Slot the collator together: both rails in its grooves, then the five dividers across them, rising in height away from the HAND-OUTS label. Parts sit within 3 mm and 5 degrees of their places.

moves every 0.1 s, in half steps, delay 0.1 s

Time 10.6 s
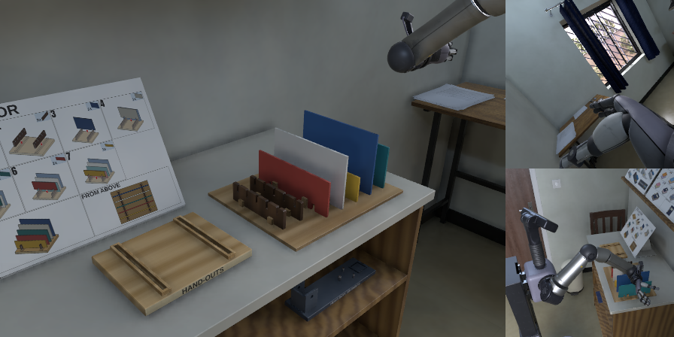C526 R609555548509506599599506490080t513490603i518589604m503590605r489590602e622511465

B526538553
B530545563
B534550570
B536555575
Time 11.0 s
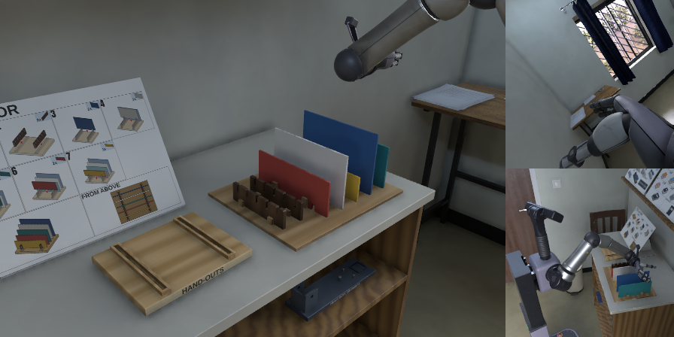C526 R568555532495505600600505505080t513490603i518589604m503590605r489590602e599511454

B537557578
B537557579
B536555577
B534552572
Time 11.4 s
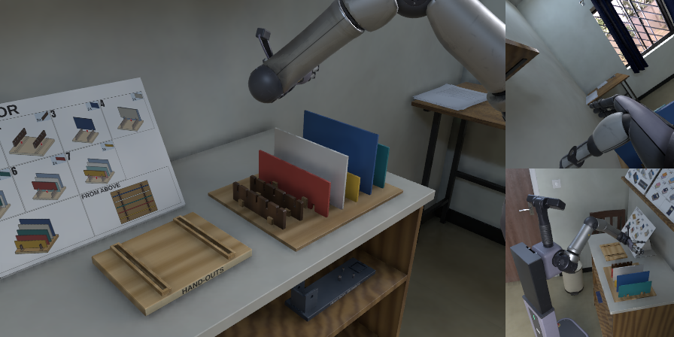C526 R507555492470505595595505530080t513490603i518589604m503590605r489590602e553511422

B530547564
B526539554
B521531543
B515521531
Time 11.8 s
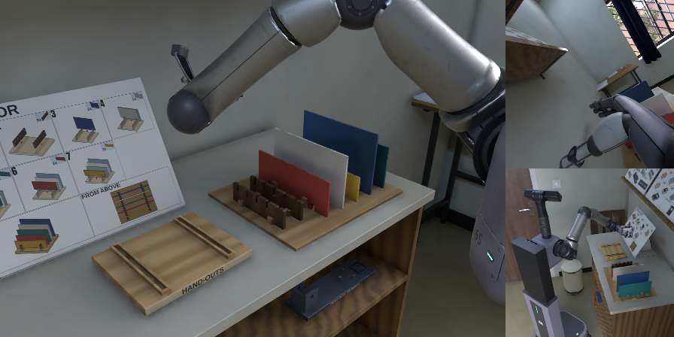C526 R475555458455505589589505545080t513490603i518589604m503590605r489590602e532511397

B509511517
hold
hold
hold
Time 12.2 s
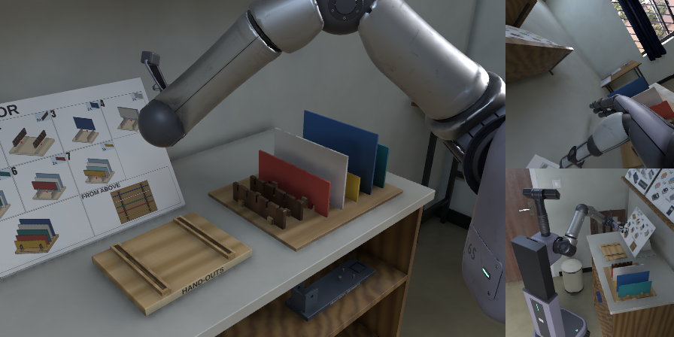C526 R470555453452505588588505547080t513490603i518589604m503590605r489590602e528511392

hold
hold
hold
hold
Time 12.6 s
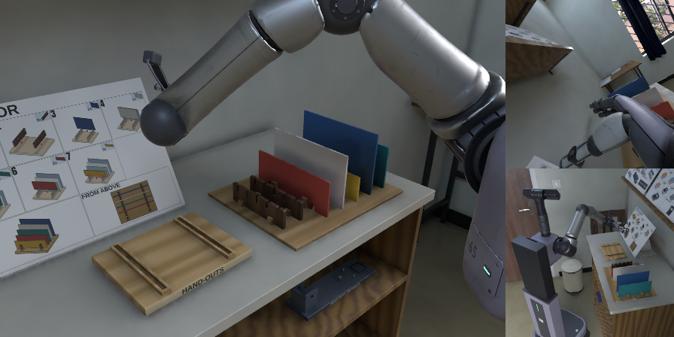C526 R470555453452505588588505547080t513490603i518589604m503590605r489590602e528511392

hold
hold
Ri501500500r500493501
Rm501500500r500468497
Ri502500500m502500500r501447476
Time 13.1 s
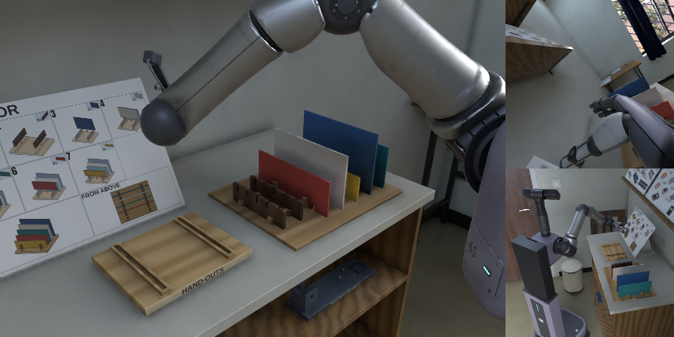C526 R470555453452505588588505547080t513490603i518589604m503590605r489586603e528511392

Rr502453458
Rr502475461
Rr501494477
Rr501499492
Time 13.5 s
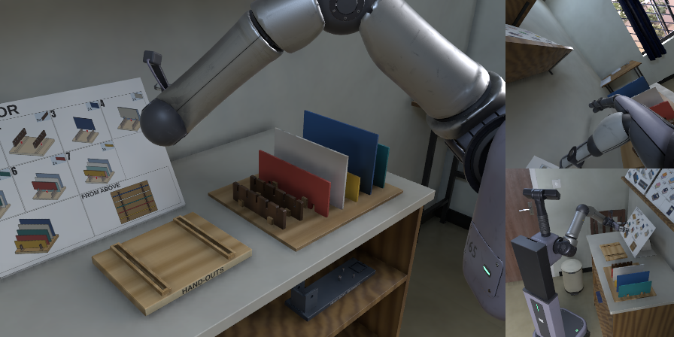C526 R470555453452505588588505547080t513490603i520589604m505590605r491534566e528511392

Rr500500495
R512506495495498496500t500508501i500489501m500492500r500500496
R527520491486496490500t500512501i500485501m500488500
R545532488478494483500t500512501i500487500m500488500
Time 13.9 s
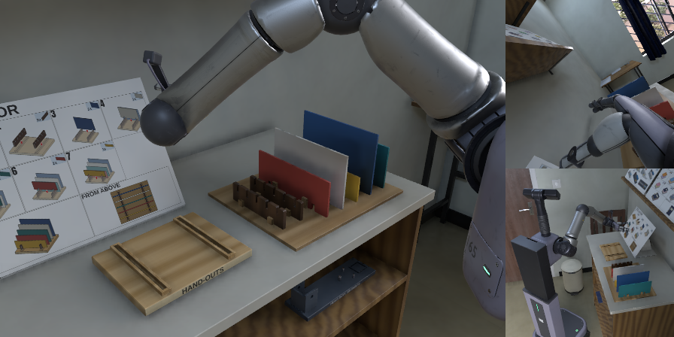C526 R470556453452507587588505548078t513493604i520583605m505586605r492533556e529510393

R554540486471494477500t500512500i500489500m500488500
R556542485465492476500t500512500i500488500m500488500
R554542484462492473500t500513500i500488500m500488500
R549540483462492473500t500512500i500488500m500488500
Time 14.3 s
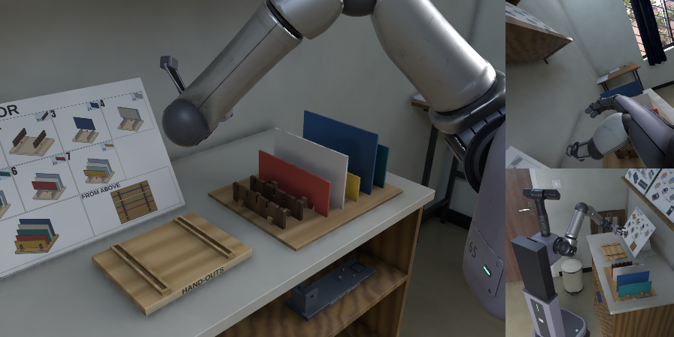C526 R479563450451528582586502551048t513508605i520567605m505570605r492533556e535504396

R547538480462492473500t500511500i500495500m500488500
R545538480462492473500t500508500i500495500m500495500
R545536480462492473500t500503500m500495500
R545536481462490473500t500499500i500499500m500499500
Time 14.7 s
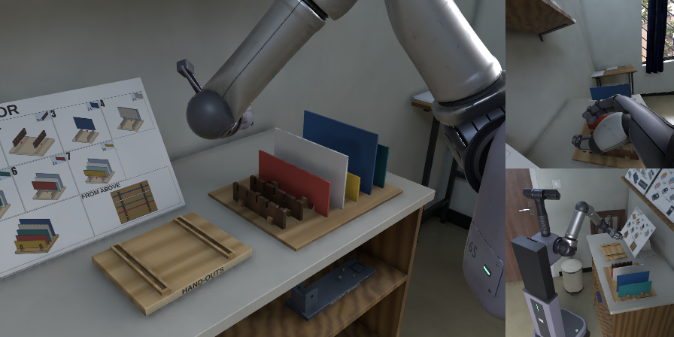C526 R487571447453552571584500555026t513520605i520558605m505559605r492533556e541499403

R544536483462490473500t500505499i500497499m500495499r500501499
R546538486462490473500t500502500i500499500m500499500r500501500
R547538488462492473500t500506499i500497500m500497499r500500499
R550540491464492473500t500499500i500501500m500501500r500500501
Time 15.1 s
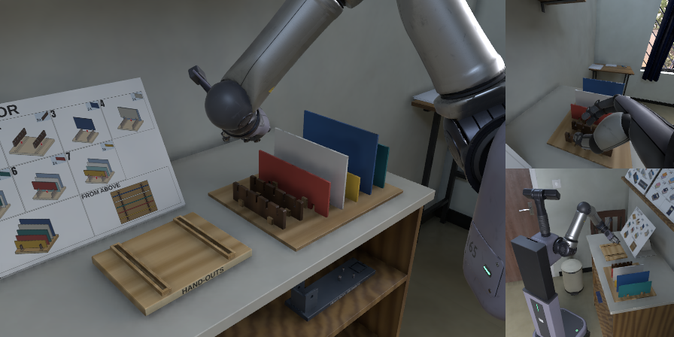C526 R494578444460573555580499560021t513523604i520556605m505556605r492534555e547497411

R552542492464492473500t500499500
R550542493466492474500i500501500
R547542495467492476500
R538538496474494480500
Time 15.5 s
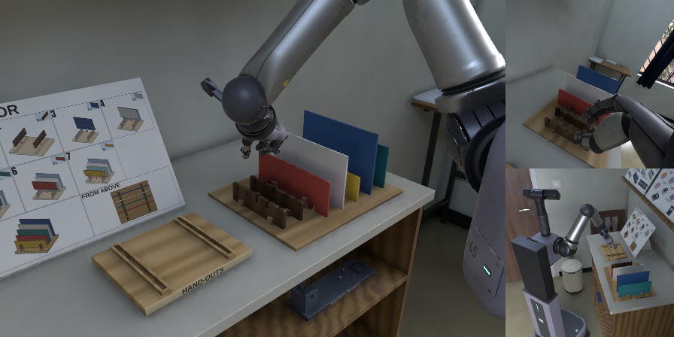C526 R503586443471588536577499564022t513522604i520557605m505556605r492534556e552498420

R528532497481496486500
R518524497
R509512496495498496500
hold
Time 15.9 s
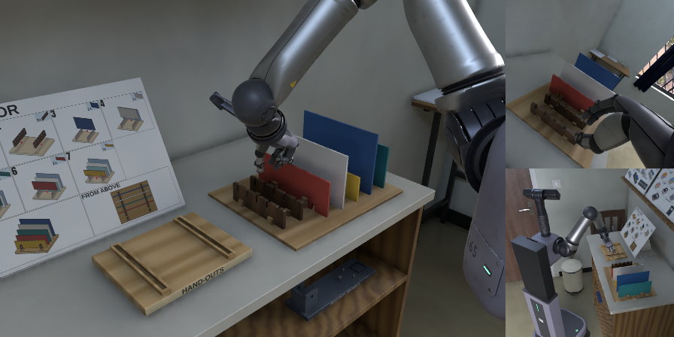C526 R508592442477594526575500566022t513522604i520556605m505557605r492534556e552500424

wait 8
R501498496
hold
hold
R499514510
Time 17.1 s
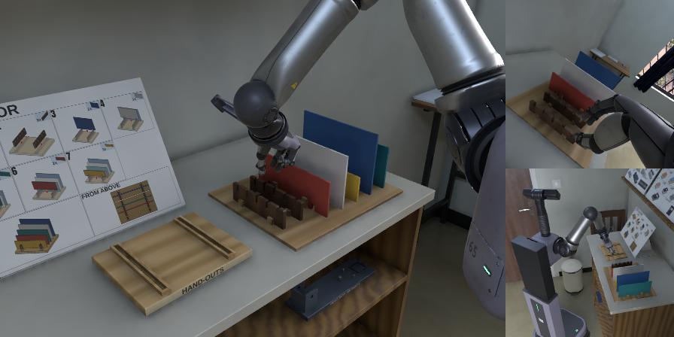C526 R508592442477594525575500566022t513522604i520556605m505557605r492534556e553500424

R496532522
R494550538
R491558545
R492558550
